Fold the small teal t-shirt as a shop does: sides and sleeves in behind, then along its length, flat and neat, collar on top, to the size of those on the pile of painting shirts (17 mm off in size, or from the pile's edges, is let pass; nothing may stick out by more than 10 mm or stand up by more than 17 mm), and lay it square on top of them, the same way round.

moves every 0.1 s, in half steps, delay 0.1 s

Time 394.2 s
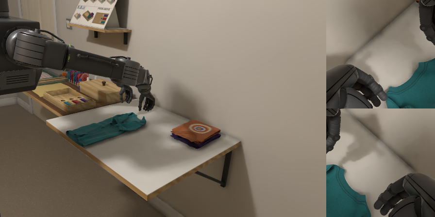C521 R484627576477597494555518582026t513520605i517559605m504559605r490559603l477560592e472560488 L458627601495597477420482442027t513480604i517441605m503441605r490441602l477440591e369568583

R471452446497494503500 L449452466497506503500
R470456444497494503500 L447456465497506503500
R468460443496494505500e527472450 L448460463497506503500
R468464443497494503500 L448464463497506503500
R465468444497494503500 L448468463497506503500
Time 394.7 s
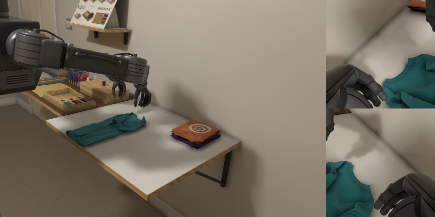C521 R479619566476597492552520583026t513520605i517559605m504559605r490559603l477560592e479555477 L449619595493597476419480445027t513480604i517441605m503441605r490441602l477440591e358566589

R467472447497494503500 L449472464497506503500e459486517
R466474449497494503500 L451474465497506503500
R468478449497494503500 L453476465497506503500
R471480453497494503500 L455480466497506503500
R472482455 L459482467
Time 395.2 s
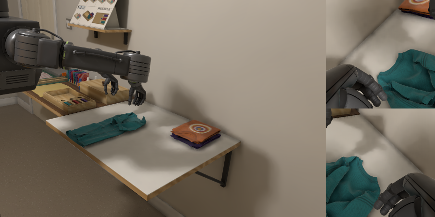C521 R473614556475596489548522585026t513520605i517559605m504559605r490559603l477560592e483551468 L440614588490596475417478448027t513480604i517441605m503441605r490441602l477440591e349563592

R474484460497496501500 L462486471497504503500
R475486463497496501500 L466486472
R480488469 L471488476499504502500
R482488474499496502500 L475490480499504502500
R487492482 L482492487
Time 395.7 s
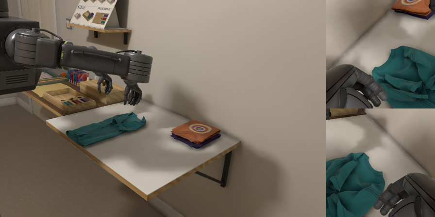C521 R468611549475596488546523586026t513520605i517559605m504559605r490559603l477560592e485550462 L433611583488596474416477451027t513480604i517441605m503441605r490441602l477440591e343563594

hold
R496498494 L495498496
hold
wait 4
R496504499503500499500t500495500i500505500m500505500r500505500l500505500
R494510498506498496500
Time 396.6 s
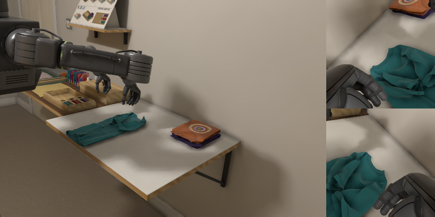C521 R467610547474596487545524586026t513520605i517559605m504559605r490559603l477560592e485549460 L431610582488596474416476452027t513480604i517441605m503441605r490441602l477440591e342562594

R493518497508498495500l500504500
R493522497509498493500
R493524497512498492500
R491528496512498492500
R491528496514498490500e499514491
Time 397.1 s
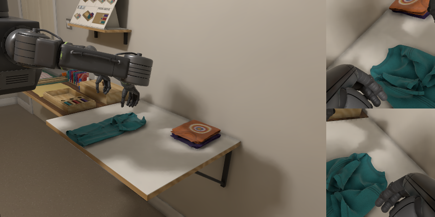C521 R466614547478597492545518588036t512515605i517564605m504564605r490564603l477565592e485551458 L431610582488596474416476452027t513480604i517441605m503441605r490441602l477440591e342562594

R489532496514496490500
R489532496517496489500
R487534495517496489500
R485536494519496490500
R485538494519496490500
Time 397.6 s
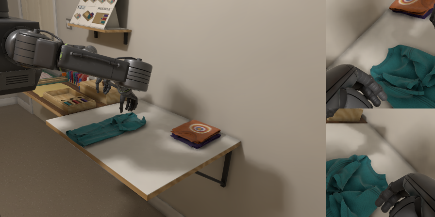C521 R465620547484599501544506590036t512515605i517564605m504564605r490564603l477565592e485555456 L431610582488596474416476452027t513480604i517441605m503441605r490441602l477440591e342563594

R485538494519496488500
R483538494521496489500
R484540492522496487500
R485540490522496487500
R483542489522496487500
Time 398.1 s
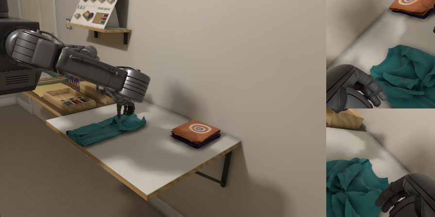C521 R463628547492599514541491591036t512515605i517564605m504564605r490564603l477565592e483563452 L431610582488596474416476452027t513480604i517441605m503441605r490441602l477440591e342563594

R483540489522496487500
R484540492521496489500
R486540492521496489500
R488540498521496489500
R491540501519496488500
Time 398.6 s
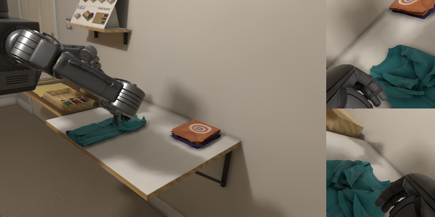C521 R460635546499596527537475589036t512515605i517564605m504564605r490564603l477565592e479573447 L431610582488596474416476452027t513480604i517441605m503441605r490441602l477440591e342563594

R494538504519498490500e474542495
R499538508516498491500
R501534513514500492500
R506532517511500493500
R509524522510500495500
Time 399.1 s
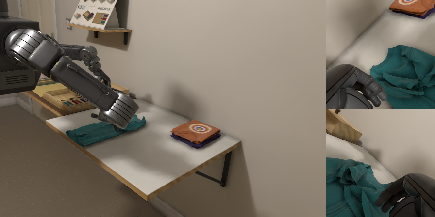C521 R460643547505592539534462586036t512515605i517564605m504564605r490564603l477565592e474581445 L431610582488596474416476452027t513480604i517441605m503441605r490441602l477440591e342562594

R512518524
R512510526
R512504524
hold
R503498510
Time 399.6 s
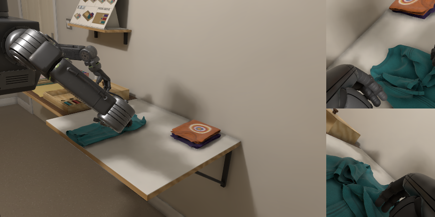C521 R462647552506590543533458585036t512515605i517564605m504564605r490564603l477565592e471585448 L431610582488596474416476452027t513480604i517441605m503441605r490441602l477440591e342562594

R501498503
hold
hold
Rt500504500i500497500m500497500r500496499l500498500
R497500501t500507500i500495500m500495500r500494499l500496500
R497500503i500495500m500495500l500496500
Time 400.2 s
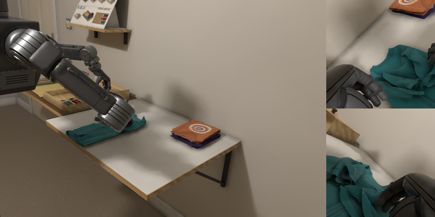C521 R463647554506590543533458584034t513516605i517563605m504563605r490563602l477565592e471585449 L431610582488596474416476452027t513480604i517441605m503441605r490441602l477440591e342562594

Rt500505500i500495500m500495500r500496500l500496500
R497500503t500505500i500495500m500494500r500496500l500496500
Ri500495500m500494500r500496500l500495500
R496500500t500504500i500495500m500494500r500496500l500495500
Rt500505500i500495500m500494500r500496500l500495500
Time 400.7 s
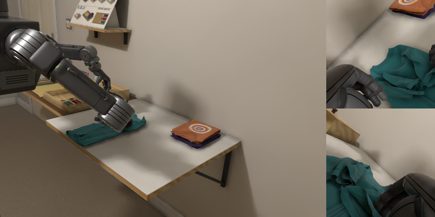C521 R462647554506590543533458584017t513525605i517555605m504554606r490556602l477558592e471586450 L431610582488596474416476452027t513480604i517441605m503441605r490441602l477440591e342562594

Rt500505500i500495500m500494500r500496500l500495500
R498498499t500505500i500495500m500494500r500496500l500495500
Rt500506500i500495500m500494500r500496500l500494500
Rt500506500i500494500m500494500r500496500l500494500
Rt500506500i500494500m500494500r500496500l500494500
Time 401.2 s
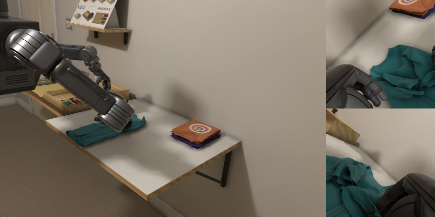C521 R462647554506590543533458584002t513532605i517547606m504545606r490549602l477550592e471586450 L431610582488596474416476452027t513480604i517441605m503441605r490441602l477440591e342562594

Rt500507499i500493499m500494499r500496500l500494500
Rt500509498i500496499m500497498r500494500l500494500
Rt502523491i499488495m500492495r500492500
Rt504537481i498480491m501488493
Rt506544471i497475486m502486491
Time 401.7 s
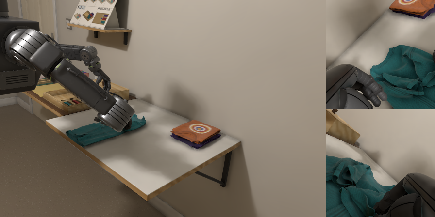C521 R462647554506590543533458584000t513534606i518544606m503542606r489541602l476541592e471586450 L431610582488596474416476452027t513480604i517441605m503441605r490441602l477440591e342562594

Rm502487492
Ri497475486
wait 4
R501492498500496500500
R503486499498494499500
R505478498497490501500
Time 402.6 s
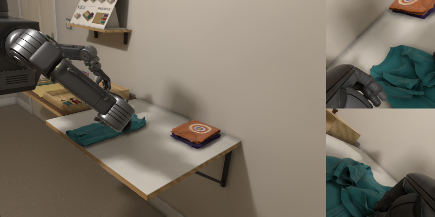C521 R462647554506590543532458585000t513536605i518544606m503540606r490538602l476540592e471586450 L431610582488596474416476452027t513480604i517441605m503441605r490441602l477440591e342562594

R507474498497488501500
R510470497497484501500
R509466499497482501500
R511464498497480501500
R514462497495478502500
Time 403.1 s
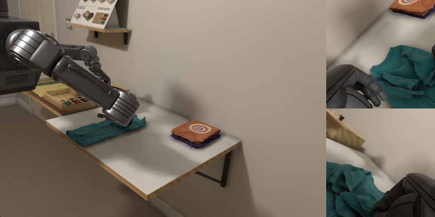C521 R464642554502591541524460588000t513536605i518544606m503540606r490538602l476540592e475580450 L431610582488596474416476452027t513480604i517441605m503441605r490441602l477440591e342562594

R518460498495476502500
R520458499495474502500
R523458500493472502500
R523460500493472502500
R527460502493470502500
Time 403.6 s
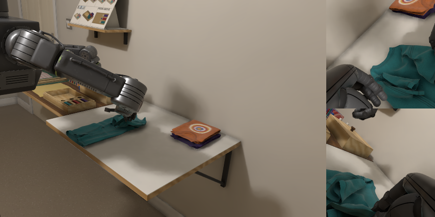C521 R467634554494592538510463592000t513537605i518544606m503540606r490538602l476540592e481569451 L431610582488596474416476452027t513480604i517441605m503441605r490441602l477440591e342562594

R529462502491470501500
R533462504491468501500
R535464505489466500500
R534464506489466500500
R533466508489466500500
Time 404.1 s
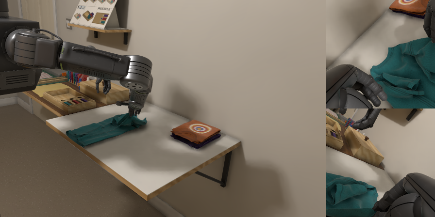C521 R473628555486594531490468594000t513537605i518544606m503540606r490538602l476540592e485553458 L431610582488596474416476452027t513480604i517441605m503441605r490441602l477440591e342562594

R533470510490466498500
R530472511490466498500
R527474512488466498500
R525474514489466496500e485486552
R523478513491468496500e486504544
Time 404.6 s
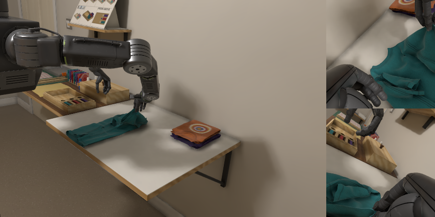C521 R479622557481596520468474591000t513537605i518544606m503540606r490538602l476540592e484542469 L431610582488596474416476452027t513480604i517441605m503441605r490441602l477440591e342562594

R519482512491470496500e486514544
R517484511491472496500e484516543
R515486510493474497500e482516542
R514488509493478497500e481514540
R510488508494482498500e483514539
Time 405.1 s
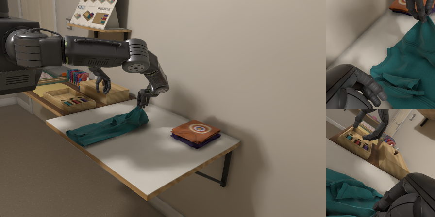C521 R483619559480597511450480585000t513538605i519544606m503541606r490538602l476540592e481543477 L431610582488596474416476452027t513480604i517441605m503441605r490441602l477440591e342563594

Re488512525
R501494503499494497500t506540473
hold
hold
R499498497
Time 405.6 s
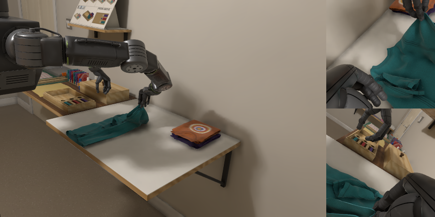C521 R484618560480598507445483582000t513538605i519544606m503541606r490538602l476540592e480544481 L431610582488596474416476452027t513480604i517441605m503441605r490441602l477440591e342562594

hold
hold
hold
hold
R497496497
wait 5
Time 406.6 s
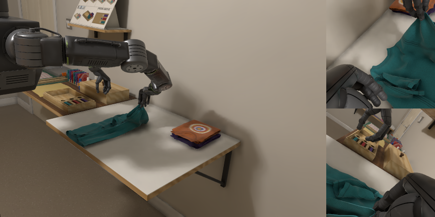C521 R484618560480598508445483582000t513538605i519544606m503541606r490538602l476540592e480544480 L431610582488596474416476452027t513480604i517441605m503441605r490441602l477440591e342562594

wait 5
R495498496 B501500500
R492498493 B503500500
R490498488 B506500500
R485500484 B509500500
R480500480 B512500500
R478500474 B513500500
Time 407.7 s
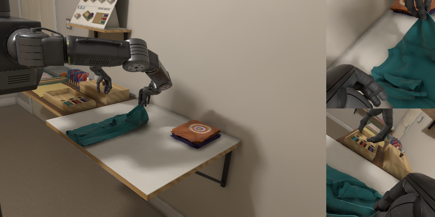C521 R484618560481598508445483582000t513538605i519544606m503541606r490538602l476540592e482543480 L433610583488596474416476452027t513480604i517441605m503441605r490441602l477440591e343562596

R475498471 B514500500
R471498468 B515500500
R468498466 B516500500
R469498469 B515500500
R470498472 B514500500
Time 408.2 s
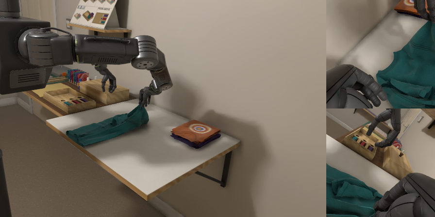C521 R485618561481598508445483582000t513538605i519544606m503541606r490538602l476540592e490540480 L438610589488596474416476452027t513480604i517441605m503441605r490441602l477440591e348562601

R473498470 B513500500
R474498473 B512500500
R479498477 B510500500
R483498483 B507500500
R487498489499498502500 B504500500
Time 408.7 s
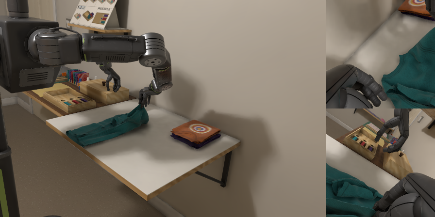C521 R485618561481598508445483582000t513538605i519544606m503541606r490538602l476540592e496537480 L443610594488596474416476452027t513480604i517441605m503441605r490441602l477440591e353562606

hold
hold
hold
hold
hold
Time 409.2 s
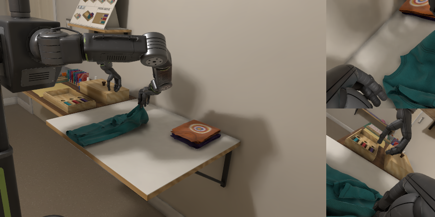C521 R484618560480598507444483581000t513538605i519544606m503541606r490538602l476540592e497537479 L443610594488596474416476452027t513480604i517441605m503441605r490441602l477440591e354562607

hold
hold
L501504492502504501500
L503512486503506503500
L505520481506510507500
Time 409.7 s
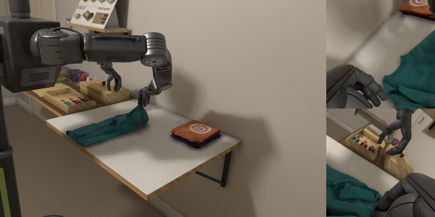C521 R484618560480598507444483581000t513538605i519544606m503541606r490538602l476540592e497537480 L443611594487596475415476452027t513480604i517441605m503441605r490441602l477440591e354562607

L507526477506512507500
L508528473507516509500
L509530471507516509500
L509534469509518510500
L510536467509520510500
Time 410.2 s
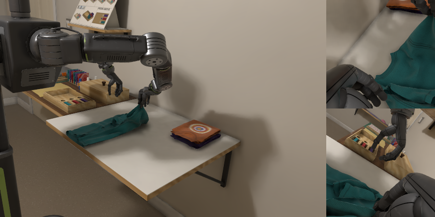C521 R484618560480598507444483581000t513538605i519544606m503541606r490538602l476540592e497537480 L445616590480596480413473459027t513480604i517441605m503441605r490441602l477440591e358564605

L510538467507522511500e542500490
L510538467507526511500e546490492
L511538470506528513500e547490490
L511538470506530513500e545498487
L511538472504530512500
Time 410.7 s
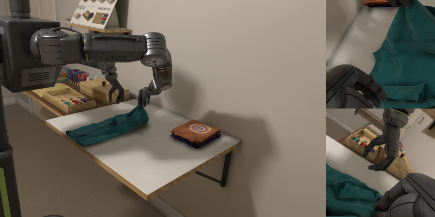C521 R484618560480598507444483581000t513538605i519544606m503541606r490538602l476540592e497537480 L447624584470595489410468472027t513480604i517441605m503441605r490441602l477440591e366564604

L510538474502532511500
L509538476500532511500
L508538478500532513500
L507540481498530512500
L508542484498528510500
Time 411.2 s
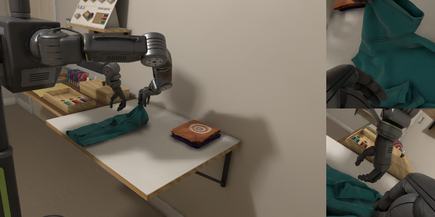C521 R484618560480598507444483581000t513538605i519544606m503541606r490538602l476540592e497537479 L449631580460592497409460491027t513480604i517441605m503441605r490441602l477440591e373566600

L508542486499524508500
L505544487499522508500
L504544489500518506500
L504544491500514504500
L503540493501510503500
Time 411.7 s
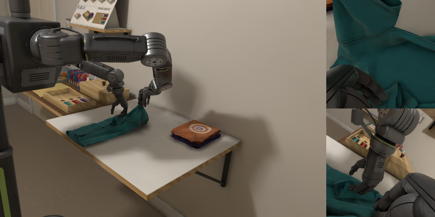C521 R484618560480598507444483581000t513538605i519544606m503541606r490538602l476540592e497537479 L450640577454589503411454506027t513480604i517441605m503441605r490441602l477440591e379570596

L503536493501508503500
L506528496
L510518497500506500500
L516508497500506500500
L518504498500506500500
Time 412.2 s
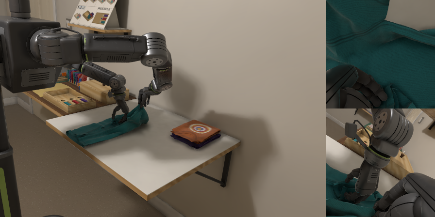C521 R484618560480598507444482581000t513538605i519544606m503541606r490538602l476540592e497537479 L452646576453588505412453510027t513480604i517441605m503441605r490441602l477440591e382573592

L520502497500506500500
L518502496501506498500
L518502496501506498500
L518502496
L518500496500506500500
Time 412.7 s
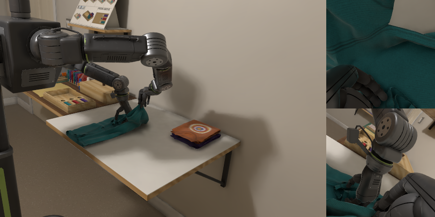C521 R484618560480598507444482581000t513538605i519544606m503541606r490538602l476540592e497537479 L456647576453588507413453513026t513480604i517441605m503441605r490441602l477440591e386573590

L518500496500506500500
L519500494500506500500
L518500496500506500500
L519500494501506498500
L518498496501506498500
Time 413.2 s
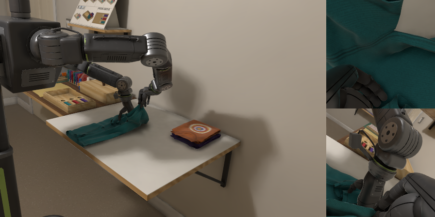C521 R484618560480598507444482581000t513538605i519544606m503541606r490538602l476540592e497537479 L460647575453588509414453517026t513480604i517441605m503441605r490441602l477440591e390573586

L518498496501506498500
L518498496500506500500
L518500496500506500500
L518500496
hold
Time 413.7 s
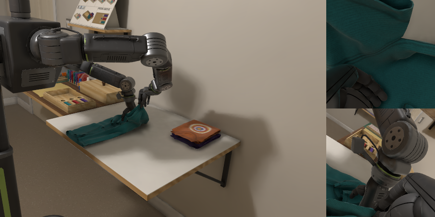C521 R484618560480598507444482581000t513538605i519544606m503541606r490538602l476540592e497537479 L464647575454588511414453520026t513480604i517441605m503441605r490441602l477440591e394573583

hold
hold
L498498499
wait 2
L496496500500500496500
L494494500499500491500
